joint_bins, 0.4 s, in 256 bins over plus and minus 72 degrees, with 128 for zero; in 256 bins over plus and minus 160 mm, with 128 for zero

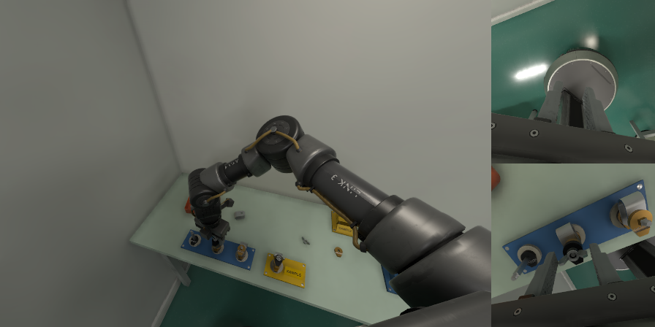R joints 89 -10 -124 82 -56 3 44, 466 26 94, 0 0 -100, -65 -76 0, 47. L joints -32 16 -17 135 21 -100 -148, 190 260 19, 0 0 -100, 50 -87 0, 30. Torso joints 828. Base. Camera 132 -17 751, 73 -15 -67, -21 -98 0

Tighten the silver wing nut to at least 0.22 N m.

128 128 127 128 129 128 37 108 128 128 128 128 128 128 128 69 129 128 128 128
